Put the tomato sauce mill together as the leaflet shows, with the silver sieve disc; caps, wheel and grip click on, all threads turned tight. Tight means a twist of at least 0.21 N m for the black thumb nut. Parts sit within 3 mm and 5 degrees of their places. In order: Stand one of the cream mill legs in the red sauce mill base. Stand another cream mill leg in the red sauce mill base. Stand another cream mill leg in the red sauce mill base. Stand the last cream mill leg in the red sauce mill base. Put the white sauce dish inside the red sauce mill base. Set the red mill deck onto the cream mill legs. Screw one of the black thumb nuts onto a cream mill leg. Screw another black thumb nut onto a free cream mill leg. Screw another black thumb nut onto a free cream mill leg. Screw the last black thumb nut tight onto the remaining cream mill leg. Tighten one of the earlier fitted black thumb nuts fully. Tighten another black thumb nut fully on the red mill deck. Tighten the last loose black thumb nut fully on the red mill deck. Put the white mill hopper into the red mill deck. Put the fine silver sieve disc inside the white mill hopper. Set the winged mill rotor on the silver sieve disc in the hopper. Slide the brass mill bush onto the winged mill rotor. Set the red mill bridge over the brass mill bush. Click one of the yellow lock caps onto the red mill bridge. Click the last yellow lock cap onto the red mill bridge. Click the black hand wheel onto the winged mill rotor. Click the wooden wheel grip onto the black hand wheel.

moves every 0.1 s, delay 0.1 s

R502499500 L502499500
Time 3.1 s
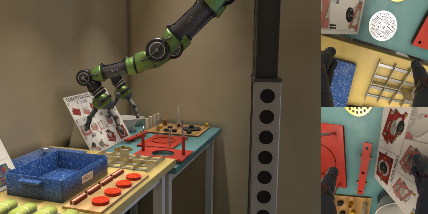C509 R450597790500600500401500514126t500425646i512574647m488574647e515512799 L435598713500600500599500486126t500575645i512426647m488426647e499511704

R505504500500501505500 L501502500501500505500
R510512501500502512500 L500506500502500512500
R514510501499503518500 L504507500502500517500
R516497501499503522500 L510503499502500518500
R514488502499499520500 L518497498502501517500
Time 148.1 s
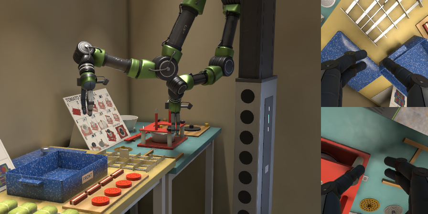C509 R514607746499600500510500401034t500474645i512525647m488525646e574534789 L429570661500600500537500407027t500523645i512479647m488479647e503531704

R474499501
R477499511
R483499517
R493499522
R503499524
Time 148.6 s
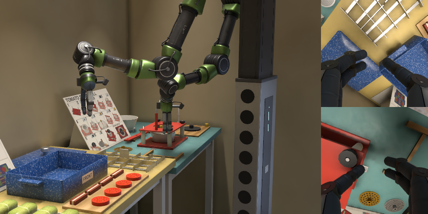C509 R505607749500600500510500401034t500474645i512525647m488525646e570532788 L429570661500600500537500407027t500523645i512479647m488479647e504531704

R513499521
R521500517
R527500509
R532501501
R530500490t500504500
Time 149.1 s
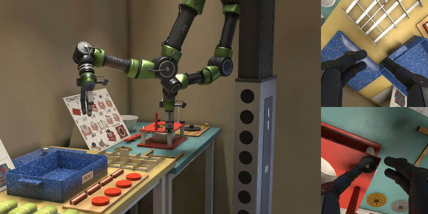C509 R510607755499600500510500401039t500469646i512525647m488525646e575535794 L429571662500600500537500407027t500523645i512479647m488479647e504531704

R524500481t500507499
R512499476t500509499
R500499474t500508499
R488500478
R480499484t500501500
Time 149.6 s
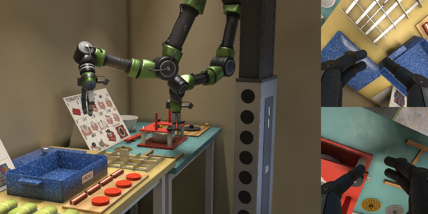C509 R516607748499600500510500401032t500476645i512525647m488525646e577535792 L429570661500600500537500407027t500523645i512479647m488479647e504531704

R476499493t500498500
R475499501t500497500
R479499510
R484499517
R493499522
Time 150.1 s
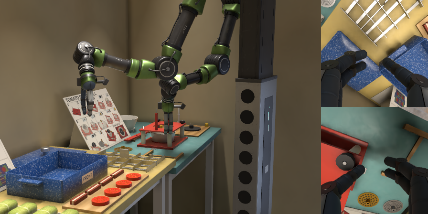C509 R506607747499600500510500401034t500474645i512525647m488525646e570532787 L429570661500600500537500407027t500523645i512479647m488479647e504531704

R502500523
R513500521
R521500517
R528500510
R534501503
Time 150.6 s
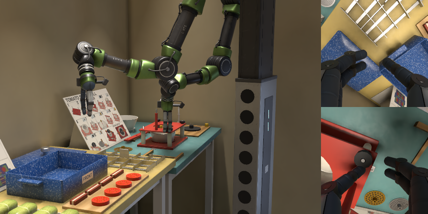C509 R507607754498600499511499401034t500474646i512525647m488525646e575535793 L428571661500600500537500407027t500523645i512479647m488479647e504531704

R537501493
R534501485
R518499476t500509499
R502499474t500509499
R487500477t500504499
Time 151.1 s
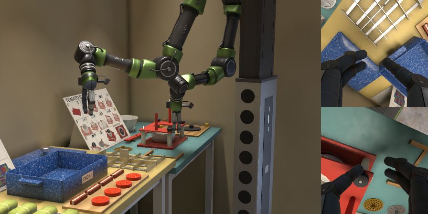C509 R517607750499600500511500401035t500473646i512525647m488525646e579536794 L430570662499600500537500407027t500523645i512479647m488479647e504531704

R478500483t500501500
R475500493t500499500
R475499502
R480499511
R485499517t500499500
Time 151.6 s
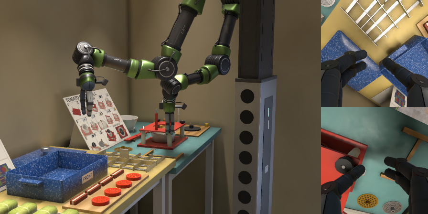C509 R507607746500600500510500401033t500474645i512525647m488525646e570532787 L429570662500600500537500407027t500523645i512479647m488479647e504531704

R493499521
R502499523
R512499521
R519500517500499500500
R519500512501495500500
